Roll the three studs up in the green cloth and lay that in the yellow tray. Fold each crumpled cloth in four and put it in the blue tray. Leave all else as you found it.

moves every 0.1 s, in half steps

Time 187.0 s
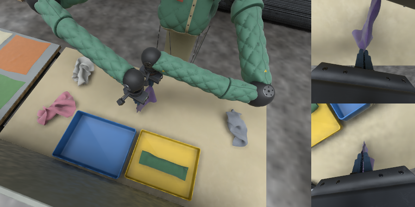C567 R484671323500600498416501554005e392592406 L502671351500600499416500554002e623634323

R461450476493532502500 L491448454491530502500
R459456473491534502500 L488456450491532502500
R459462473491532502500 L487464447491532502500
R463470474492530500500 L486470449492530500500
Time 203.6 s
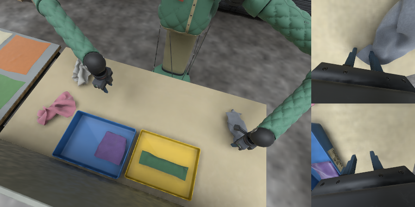C567 R442677348499600500533501594040e369597448 L627709276500600501586499551037e712618363

L500504502498500501495
L501504502
hold
hold
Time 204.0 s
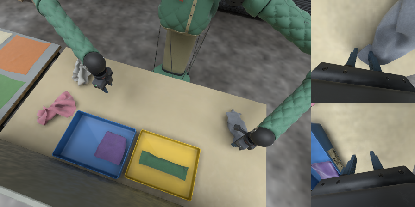C567 R442677348499600500533501594040e369597448 L627709276500600500586500552032e712618364

L500504502498500500495
L501504504
hold
L500502502500500502500
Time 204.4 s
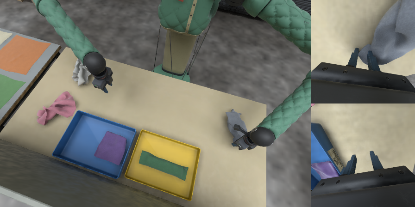C567 R442677348499600500533501594040e369597448 L627709276501600500586499551027e712618364

L501502504500500502495
hold
hold
hold
L501504504500500500496
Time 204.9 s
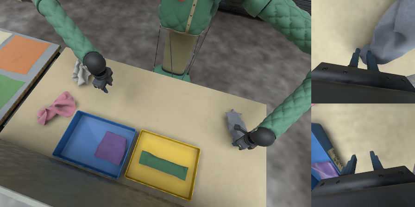C567 R442677348499600500533501594040e369597448 L628709277500600500586500551022e712618364

hold
hold
hold
L501502504498500501495
hold
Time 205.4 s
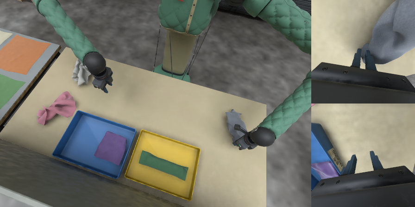C567 R442677347499600500533501594040e369597448 L628709277500600500586500551013e713617364

L501504502
L501504502500500500500
L501504504500500500496
hold
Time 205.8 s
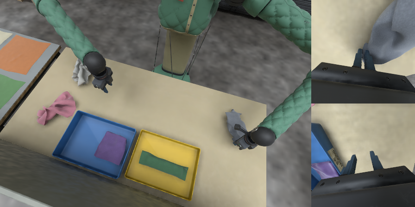C567 R442677348499600500533501594040e369597448 L628709277500600500586500551009e713617364

hold
hold
L501504504500500500497
hold
L501504502500500500505
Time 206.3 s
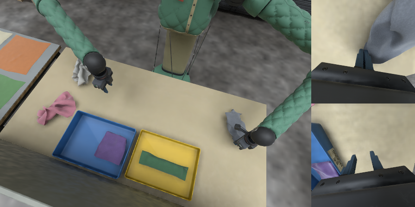C567 R442677348499600500533501594040e369597448 L628709277500600500586500551003e713617364

hold
L501504504498500500495
L503504505
hold
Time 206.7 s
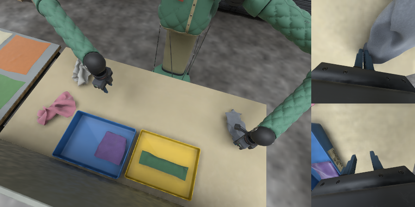C567 R442677348499600500533501594040e369597448 L628709277500600500586500551004e713617365

hold
hold
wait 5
L502476507500494500500e497492495
L501448511500488500500e502480499
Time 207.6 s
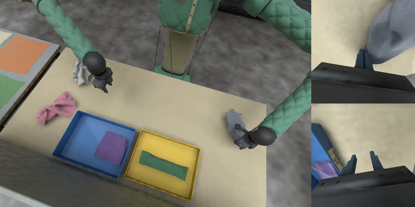C567 R442677347499600500533500594040e369597448 L629708277500600500585500553002e714616365

L499424512500486502500
R499496504 L498412516500484500500
L498400516500482500500
L496396516502480500500
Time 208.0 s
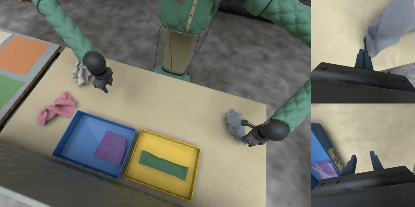C567 R442677347499600500533501594040e369597448 L629693280500600499579501561002e718611369

L499398514502478500500
L497398514500478500500
L494398515500478500500
L494406515500478500500e496480493
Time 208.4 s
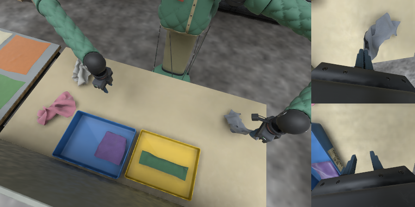C567 R442677347499600500533501594040e369597448 L628671282500600499568501573002e720606371

L490406514500476500500e494478490
L485410517500476502500e494480490
L479410517497474503500
L475408518497474503500
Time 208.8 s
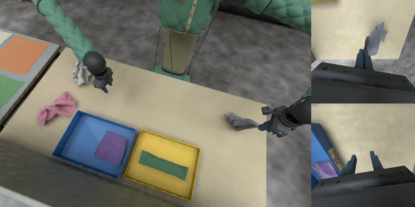C567 R442677347499600500533500594040e369597448 L626649286498600498552503586002e721601372

L468406521497472505500
L464410522494472507500
L462412521494472509500
L459416523496472509500
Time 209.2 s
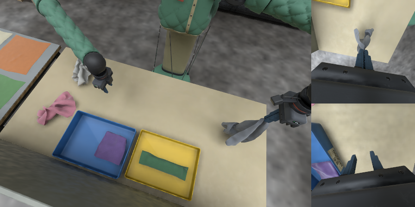C567 R442677347499600500533501594040e369597448 L618630290494600493532508594002e720598370

L454422526495470511500e483482479
L452430525495470511500e481484477
L450438527498470510500e476486471
L450448527498472510500e476490471
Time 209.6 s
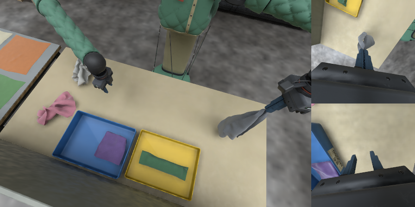C567 R442677347499600500533501594040e369597448 L608615295489599489510513599002e717594367

L448460526498472510500e474490471
L448470526499472510500
L443474529501472511500
L441476530502472509500
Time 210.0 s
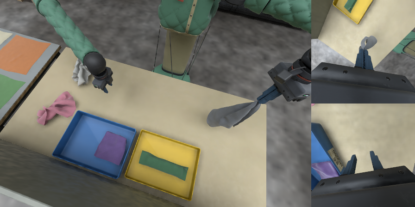C567 R442677347499600500533501594040e369597448 L597609300484598485488513598002e713592363

L434476533504470509500
L430478534503470511500
L425480535503472511500e459488459
L425482535503472511500
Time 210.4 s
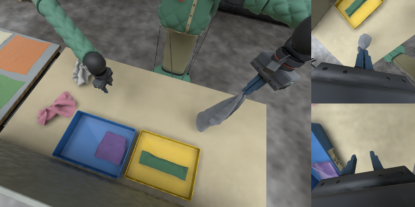C567 R442677347499600500533501594040e369597448 L585605306481597484468510594002e706590356

L423484536503472511500
L418486537504472509500
L419486535504472509500
L418486537504472509500e434490450
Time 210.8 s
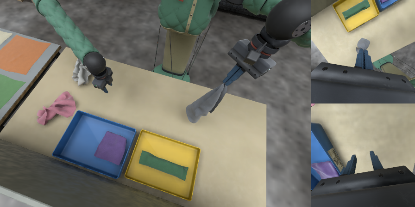C567 R442677347499600500533501594040e369597448 L565602314478596482446503584002e695588346

L418488537506474510500e433484454
L420492538506476508500
L420494538506476508500
L418496537506476508500
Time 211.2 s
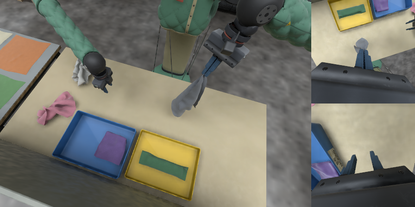C567 R442677348499600500533501594040e369597448 L547601322476595481430496572002e681584337

L415498536505476505500
L410500537505476505500e404486455
L403502539507476506500e399482458
L400502543507476506500e395490459
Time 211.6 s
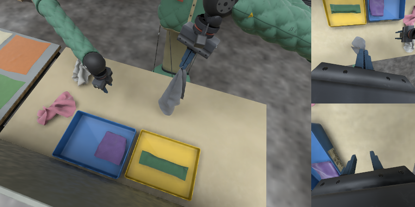C567 R442677347499600500533501594040e369597448 L527601329476595481419491558002e662580328

L400502543505476505500e388490463
L405502540505478505500
L416502537505480505500
L425502535505482505500
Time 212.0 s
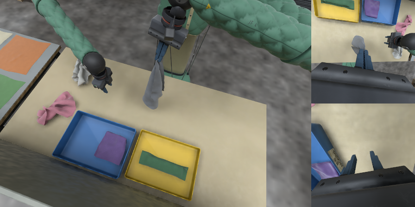C567 R441677348499600500533500594040e369597448 L506602338476595481411486543002e640577322

L439500528503486505500
L456500520503488503500
L479500511
L497498505
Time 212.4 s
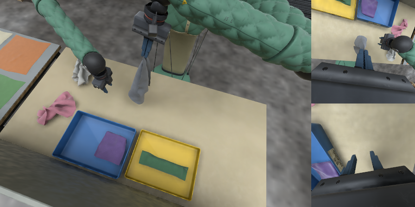C567 R442677348499600500533501594040e369597448 L496603342476595481407484534002e628576320

L505496503500500502500
hold
hold
hold
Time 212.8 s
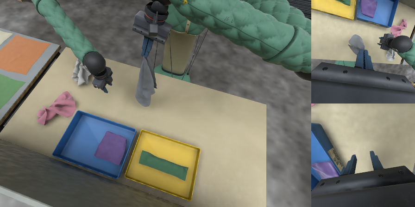C567 R442677348499600500533501594040e369597448 L496603342475595481408483534002e628576320

hold
hold
hold
L504496501
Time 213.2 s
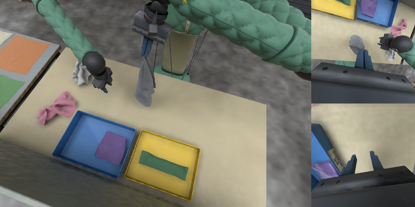C567 R442677348499600500533501594040e369597448 L496603342476595481408483534002e628576320

hold
hold
hold
hold
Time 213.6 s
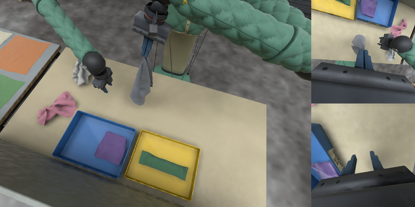C567 R442677348499600500533501594040e369597448 L496603342475595481408483534002e628576320

hold
hold
hold
hold
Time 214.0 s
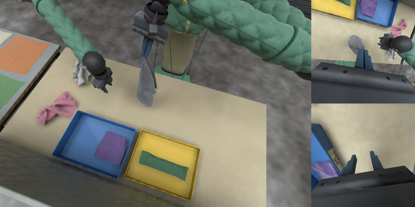C567 R442677348499600500533501594040e369597448 L496603342475595481408483534002e628576320

hold
hold
hold
hold
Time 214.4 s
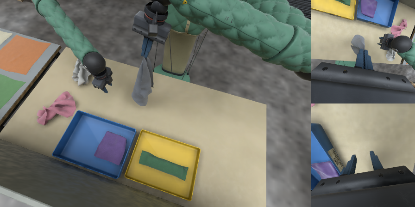C567 R442677348499600500533501594040e369597448 L496603342475595481408483534002e628576320

hold
hold
hold
hold
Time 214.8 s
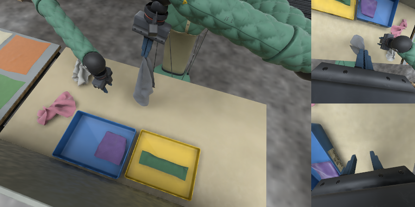C567 R442677348499600500533501594040e369597448 L496603342475595481408483534002e628576320

hold
hold
hold
hold
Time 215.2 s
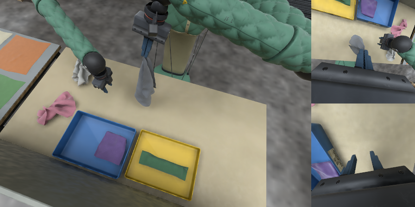C567 R442677348499600500533501594040e369597448 L496603342475595481408483534002e628576320

hold
hold
hold
hold
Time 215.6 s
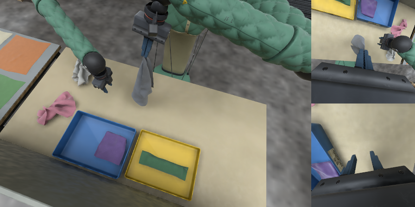C567 R442677348499600500533501594040e369597448 L496603342475595481408483534002e628576320

hold
hold
hold
hold
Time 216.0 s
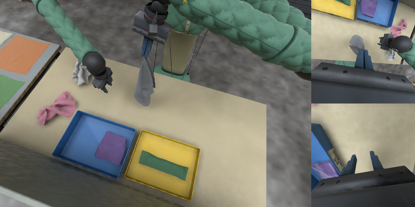C567 R442677348499600500533501594040e369597448 L496603342475595481408483534002e628576320

hold
hold
hold
hold
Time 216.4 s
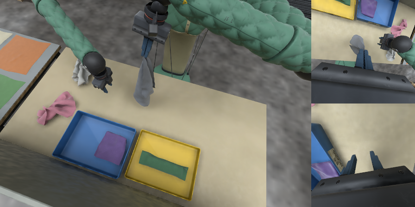C567 R442677348499600500533501594040e369597448 L496603342475595481408483534002e628576320

hold
hold
hold
L503498503500498500500
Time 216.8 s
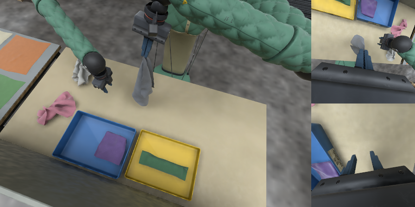C567 R442677348499600500533501594040e369597448 L496603342475595481408483534002e628576320

L502500507502492500500
L503500511505484503500e496504499
L504502516507478504500
L506502518507476504500
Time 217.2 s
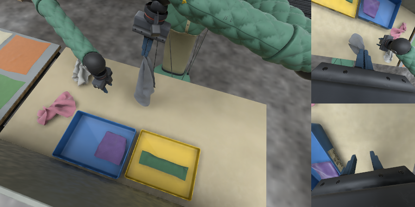C567 R442677348499600500533501594040e369597448 L496604344476595482405481524002e628575320

L505502520507472504500
L505504520509470506500
L503504519509468506500
L505506520509466506500
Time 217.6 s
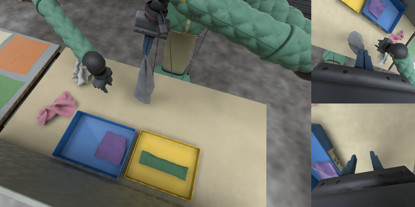C567 R442677348499600500533501594040e369597448 L496605348476596482403476501002e627576320

L505506520509466504500
L503506519509466504500
L502508517509466504500e492504498
L503510511509468504500
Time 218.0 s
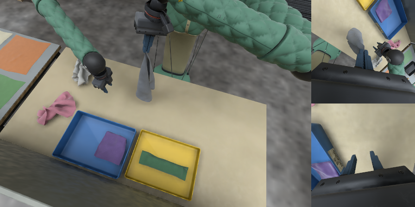C567 R442677348499600500533501594040e369597448 L496607352478596483407474474002e625576320

L506512508509468504500
L507516504509468504500
L513528497509466504500
L522540493510464502500
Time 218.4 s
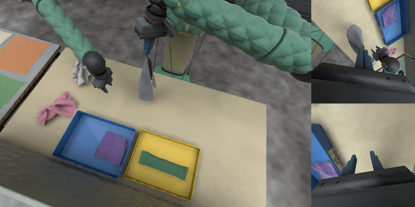C567 R442677348499600500533501594040e369597448 L497612352479597484417474451002e626578320

L532552489510464502500
L538560487508468500500
L539560485506478500500
L537554483504486499500e536536503
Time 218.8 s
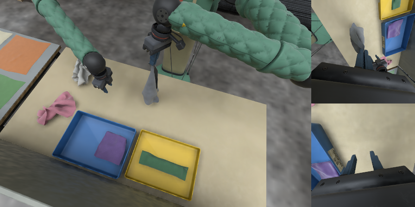C567 R442677348499600500533501594040e369597448 L504623349482597486430477433002e634587320

L540552481503492497500
L541550477503494497500
L544552472503496497500
L545550468503496497500
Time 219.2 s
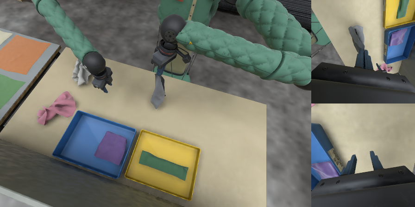C567 R442677348499600500533501594040e369597448 L513637343485598488434481428002e643593321

L548550465
L549550463502498499500
L551552463505498497500e546530516
L551550463503498497500e546522516
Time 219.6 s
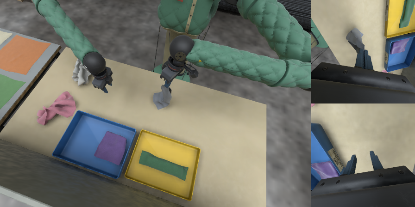C567 R442677348499600500533501594040e369596448 L523648335487599490435484426002e655600325

L549550463503498497500
L549552461503498497500
L549546461503500497500
L551552463503500497500
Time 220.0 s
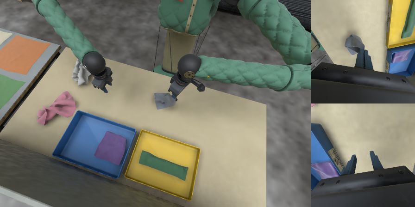C567 R442677348499600500533501594040e369597448 L533660326490599492435488425002e665605328

L553552464503500497500
L555556460503500495500
L556556458503500495500e531516516
L558558457503500495500
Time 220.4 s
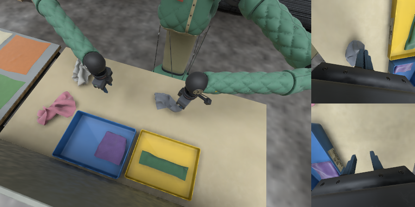C567 R442677348499600500533501594040e369597448 L544673317493600495434492425002e674609333

L558558459503500495500
L558558457503500495500
L556554458
L553552464501498496500
